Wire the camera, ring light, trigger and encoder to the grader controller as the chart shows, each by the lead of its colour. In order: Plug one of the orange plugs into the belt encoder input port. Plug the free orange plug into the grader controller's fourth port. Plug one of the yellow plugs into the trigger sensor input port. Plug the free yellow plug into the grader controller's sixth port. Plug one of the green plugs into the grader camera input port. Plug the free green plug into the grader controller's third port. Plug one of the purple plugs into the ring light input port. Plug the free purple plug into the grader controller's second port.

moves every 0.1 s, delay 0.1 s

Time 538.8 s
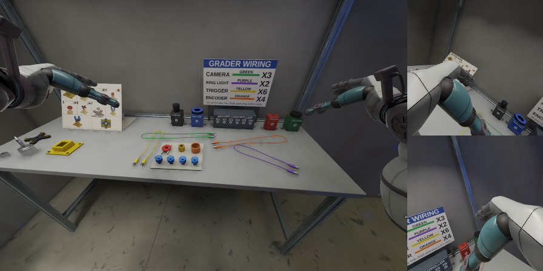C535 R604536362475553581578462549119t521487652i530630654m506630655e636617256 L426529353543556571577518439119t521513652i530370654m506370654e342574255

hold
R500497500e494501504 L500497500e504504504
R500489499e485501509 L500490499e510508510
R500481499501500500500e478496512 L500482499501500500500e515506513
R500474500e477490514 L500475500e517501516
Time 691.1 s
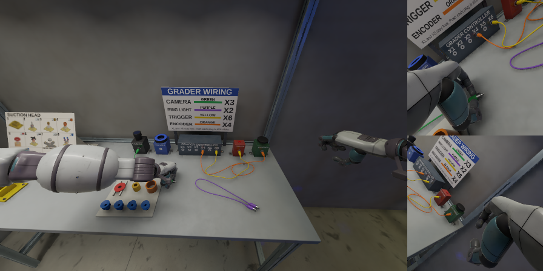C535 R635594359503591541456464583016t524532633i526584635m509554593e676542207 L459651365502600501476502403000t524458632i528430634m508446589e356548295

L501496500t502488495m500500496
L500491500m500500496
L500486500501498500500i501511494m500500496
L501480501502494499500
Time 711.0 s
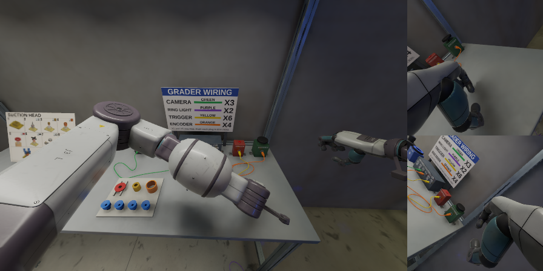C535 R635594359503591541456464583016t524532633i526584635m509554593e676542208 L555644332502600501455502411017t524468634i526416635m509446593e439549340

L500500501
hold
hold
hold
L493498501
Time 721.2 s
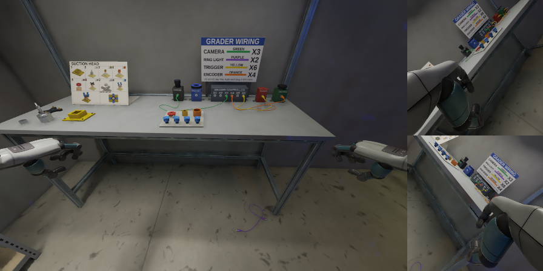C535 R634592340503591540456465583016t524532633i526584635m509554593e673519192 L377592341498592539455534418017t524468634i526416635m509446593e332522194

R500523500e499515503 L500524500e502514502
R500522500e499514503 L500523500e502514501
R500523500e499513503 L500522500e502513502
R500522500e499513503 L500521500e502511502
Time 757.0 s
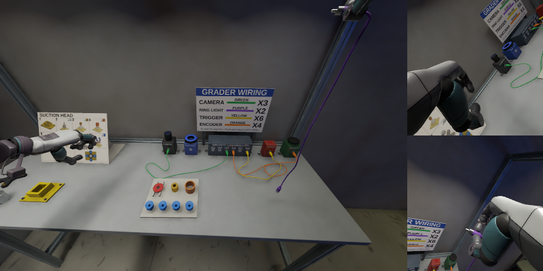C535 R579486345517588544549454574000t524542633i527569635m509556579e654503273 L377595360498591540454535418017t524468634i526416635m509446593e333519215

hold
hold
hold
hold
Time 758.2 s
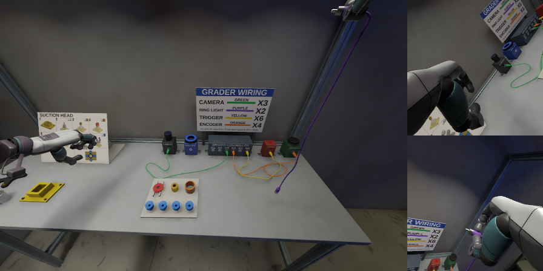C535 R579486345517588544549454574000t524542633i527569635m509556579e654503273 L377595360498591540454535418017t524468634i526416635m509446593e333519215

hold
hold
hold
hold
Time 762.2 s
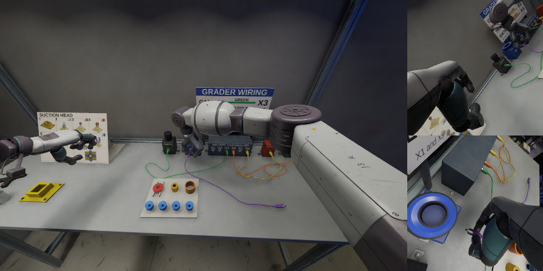C535 R483634400460591500590540484000t524542633i527569635m509556579e567549336 L377594360498591540454535418017t524468634i526416635m509446593e333519215

R500514506e496508500
R501506504e499503500
Rt503511495
hold
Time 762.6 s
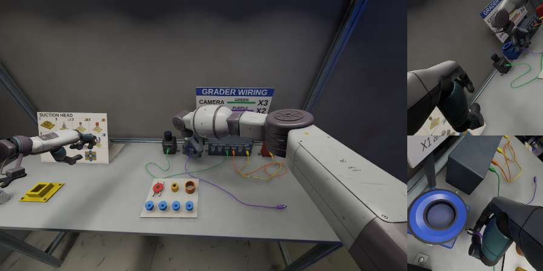C535 R483639403460592501590540485000t524542633i527569635m509556579e564553336 L377594360498591540454535418017t524468634i526416635m509446593e333519215

hold
hold
hold
hold
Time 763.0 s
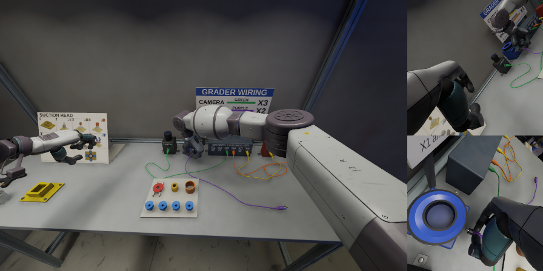C535 R483639403460591501590540485000t525542633i527569635m509556579e564553336 L377594360498591540454535418017t524468634i526416635m509446593e333519215

hold
hold
hold
hold
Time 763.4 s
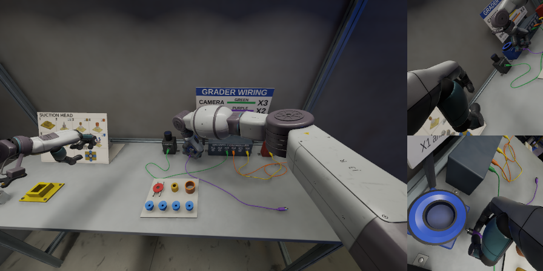C535 R483639403460591501590540485000t525542633i527569635m509556579e564553336 L377594360498591540454535418017t524468634i526416635m509446593e333519215

hold
hold
hold
hold
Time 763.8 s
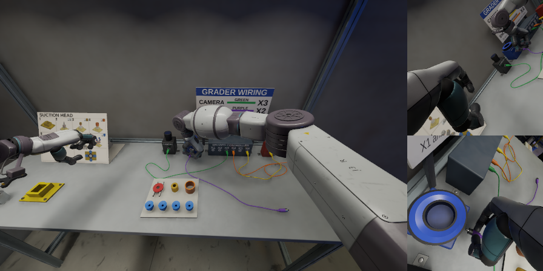C535 R483639403460592501590540485000t525542633i527569635m509556579e564553336 L377594360498591540454535418017t524468634i526416635m509446593e333519215

hold
hold
hold
hold
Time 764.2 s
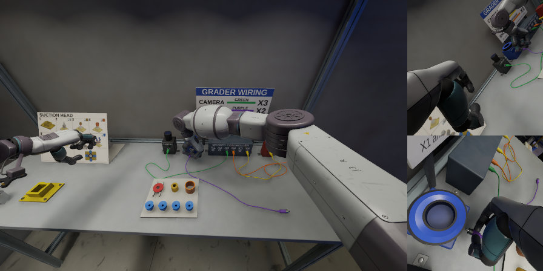C535 R483639403460592501590540485000t525542633i527569635m509556579e564553336 L377594360498591540454535418017t524468634i526416635m509446593e333519215

hold
hold
hold
hold
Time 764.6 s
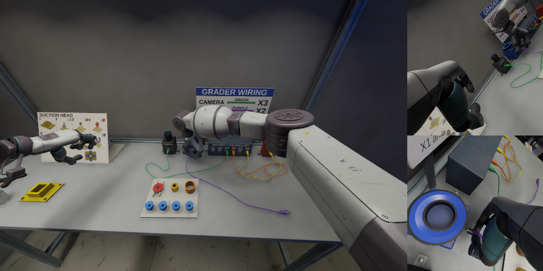C535 R483639403460592501590540485000t525542633i527569635m509556579e564553336 L377594360498591540454535418017t524468634i526416635m509446593e333519215

hold
hold
hold
hold
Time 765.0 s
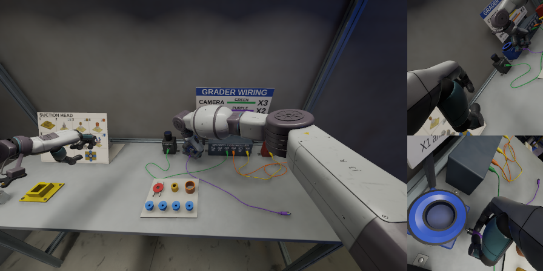C535 R483639403460592501590540485000t525542633i527569635m509556579e564553336 L377594360498591540454535418017t524468634i526416635m509446593e333519215

hold
hold
hold
R499500502
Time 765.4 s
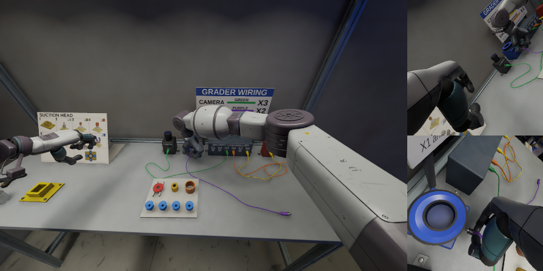C535 R483639403460592501590540485000t525542633i527569635m509556579e564553336 L377594360498591540454535418017t524468634i526416635m509446593e333519215

R499500504501499500500
R499500504
R500499504501498500500
R500499505502498500500
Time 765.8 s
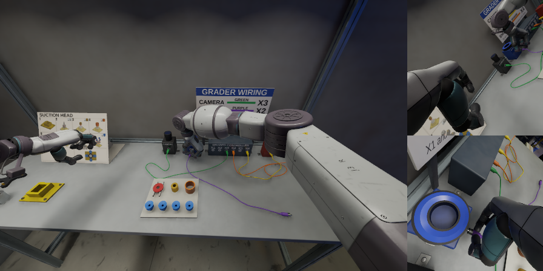C535 R483639404460591501591540486000t525542633i527569635m509556579e563553336 L377594360498591540454535418017t524468634i526416635m509446593e333519215

R499500505502498500500
R499500505501498500500
R499500505501498500500
R500500505
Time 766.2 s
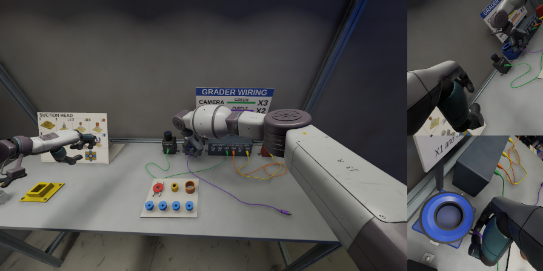C535 R483639407460591502591540490000t525542633i527569635m509556579e563553336 L377594360498591540454535418017t524468634i526416635m509446593e333519215

R500500505
R500500505
R500500505
R500500506
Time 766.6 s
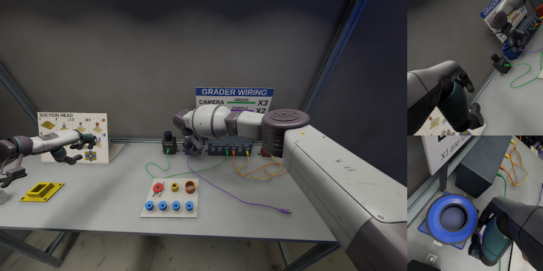C535 R483639408460591502591540491000t525542633i527569635m509556579e561553336 L377594360498591540454535418017t524468634i526416635m509446593e333519215

R500500506
R501500507
R501501508
R501501509
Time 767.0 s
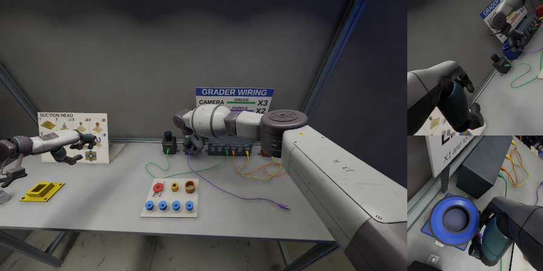C535 R483639410460591502591540491000t524542633i527570635m509556579e560553337 L377594360498591541454535418017t524468634i526416635m509446593e333519216

R500501509
R500501508
R500501508
R500501501
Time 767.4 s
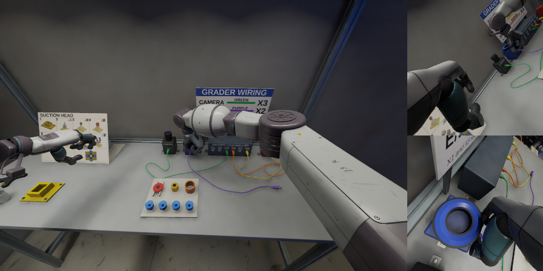C535 R483639412460591502591540491000t523543632i527570635m509556579e559554337 L377594360498591541454535418017t524468634i526416635m509446593e333519216

Rt503511495
R499502502
hold
hold
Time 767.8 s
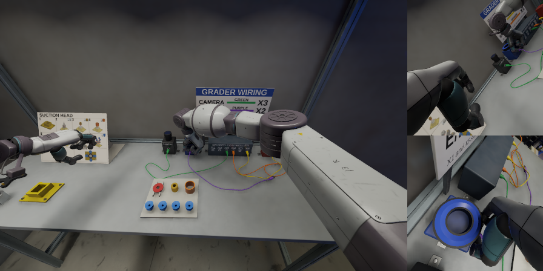C535 R483639411460591503591540491000t523543632i527570635m509556579e560553336 L377594360498591540454535418017t524468634i526416635m509446593e332519215

hold
hold
hold
R499501500
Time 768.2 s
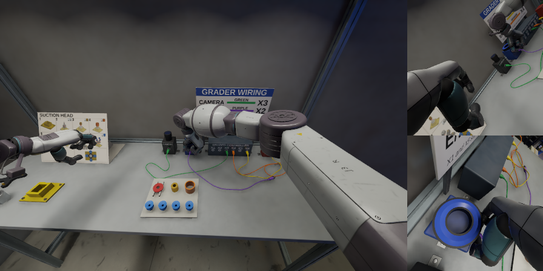C535 R483639411460591502591540491000t523543632i527570635m509556579e560554336 L377594360498591540454535418017t524468634i526416635m509446593e333519215

R499501499
hold
R499501499
hold
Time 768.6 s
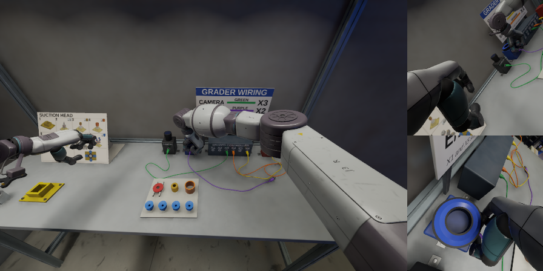C535 R483639411460591502591540491000t523543632i527570635m509556579e560554336 L377594360498591540454535418017t524468634i526416635m509446593e333519215

R499501499
hold
hold
hold
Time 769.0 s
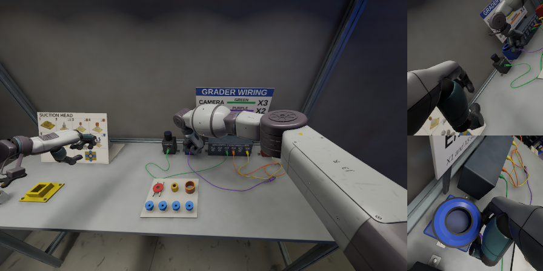C535 R483639410460591502591540491000t524543632i527569635m509556579e560554336 L377594360498591540454535418017t524468634i526416635m509446593e333519215

hold
hold
hold
hold
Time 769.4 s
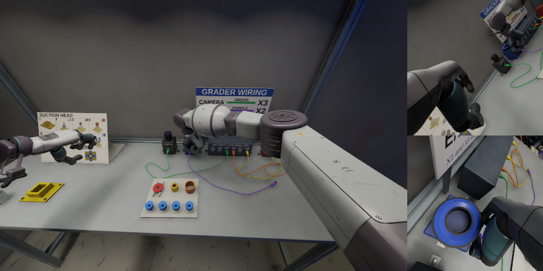C535 R483639410460591502591540491000t524543632i527569635m509556579e560554336 L377594360498591540454535418017t524468634i526416635m509446593e333519215

hold
hold
hold
hold
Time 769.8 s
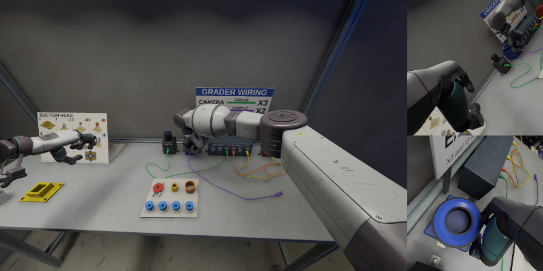C535 R483639410460591502591540491000t524543632i527569635m509556579e560554336 L377594360498591540454535418017t524468634i526416635m509446593e333519215

hold
hold
hold
hold
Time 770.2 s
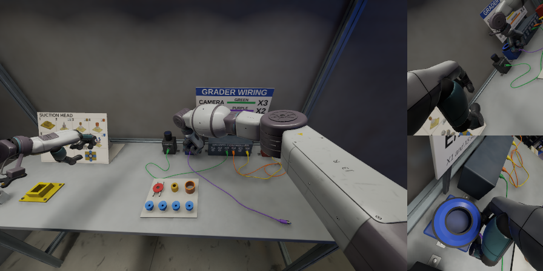C535 R483639410460591502591540491000t524543632i527569635m509556579e560554336 L377594360498591540454535418017t524468634i526416635m509446593e333519215

hold
hold
hold
hold
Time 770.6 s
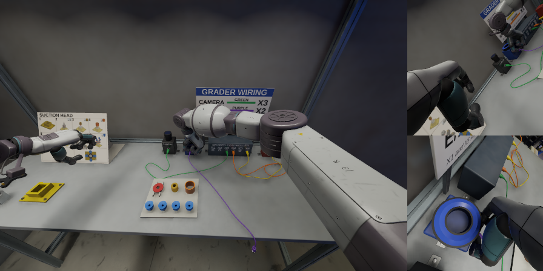C535 R483639410460591502591540491000t524543632i527569635m509556579e560554336 L377594360498591540454535418017t524468634i526416635m509446593e333519215

hold
hold
hold
hold
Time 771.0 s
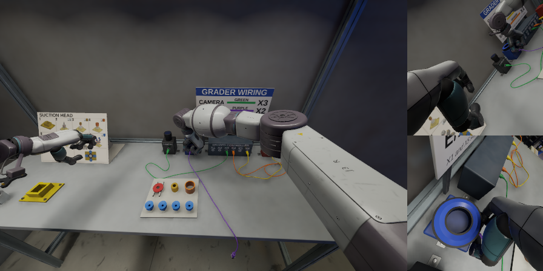C535 R483639410460591502591540491000t524543632i527569635m509556579e560554336 L377594360498591540454535418017t524468634i526416635m509446593e333519215

hold
hold
hold
hold
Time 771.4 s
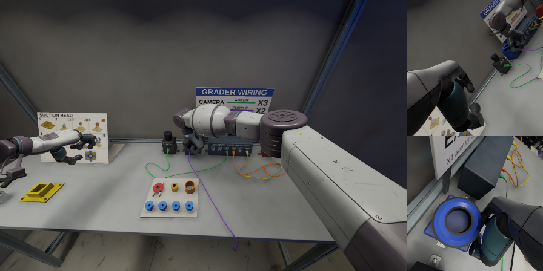C535 R483639410460591502591540491000t524543632i527569635m509556579e560554336 L377594360498591540454535418017t524468634i526416635m509446593e333519215

hold
hold
hold
Rt501511495
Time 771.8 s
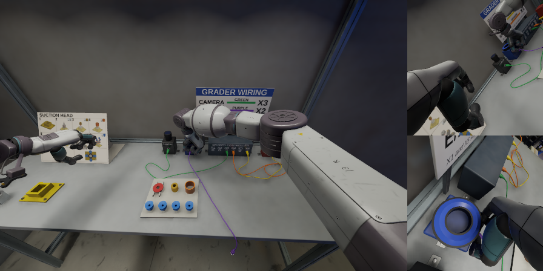C535 R483639410460591502591540491000t524543632i527569635m509556579e560554336 L377594360498591540454535418017t524468634i526416635m509446593e333519215

hold
hold
hold
hold
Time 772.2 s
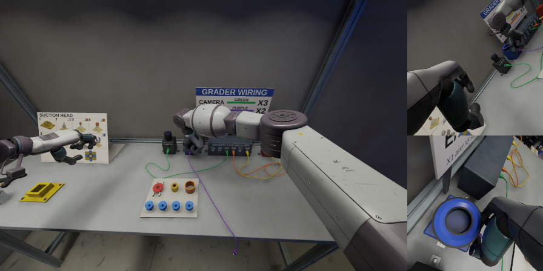C535 R483639410460591502591540491000t523543632i527569635m509556579e560554336 L377594360498591540454535418017t524468634i526416635m509446593e333519215

hold
hold
hold
hold
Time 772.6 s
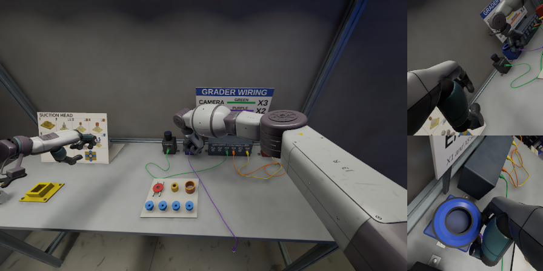C535 R483639410460591502591540491000t523543632i527569635m509556579e560554336 L377594360498591540454535418017t524468634i526416635m509446593e333519215

hold
hold
hold
hold
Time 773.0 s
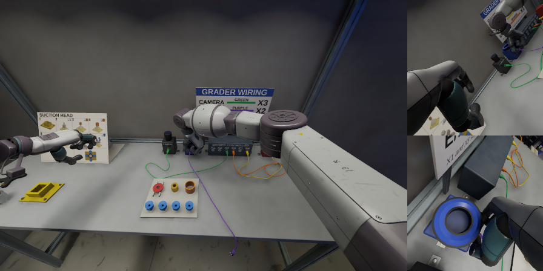C535 R483639410460591502591540491000t523543632i527569635m509556579e560554336 L377594360498591540454535418017t524468634i526416635m509446593e333519215

hold
hold
hold
hold
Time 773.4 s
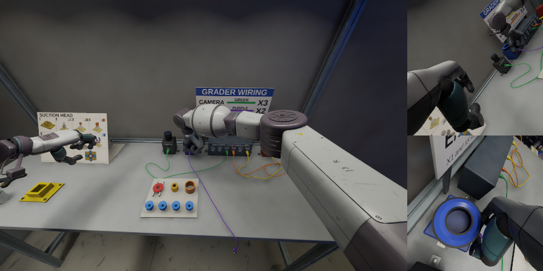C535 R483639410460591502591540491000t523543632i527569635m509556579e560554336 L377594360498591540454535418017t524468634i526416635m509446593e333519215

hold
hold
hold
hold
